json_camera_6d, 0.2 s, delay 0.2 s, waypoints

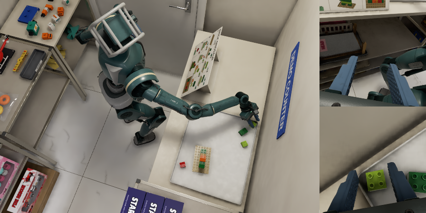R 576 97 1761, 52 70 49, -67 69 -27, 45. L -145 -483 1959, 62 78 14, -74 63 -23, 46. Base. Camera 1741, -5 -40 -92
{"right": {"position": [0.576, 0.097, 1.761], "rotation": [0.529, 0.188, -0.827, -0.670, 0.691, -0.272], "gripper": 0.045}, "left": {"position": [-0.145, -0.483, 1.959], "rotation": [0.265, -0.036, -0.964, -0.742, 0.631, -0.228], "gripper": 0.046}, "base": [0.000, 0.000, 0.000]}

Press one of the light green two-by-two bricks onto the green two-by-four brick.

{"right": {"position": [0.576, 0.104, 1.780], "rotation": [0.530, 0.187, -0.827, -0.669, 0.691, -0.273], "gripper": 0.045}, "left": {"position": [-0.145, -0.484, 1.959], "rotation": [0.265, -0.036, -0.963, -0.742, 0.631, -0.228], "gripper": 0.046}, "base": [0.000, 0.000, 0.000]}
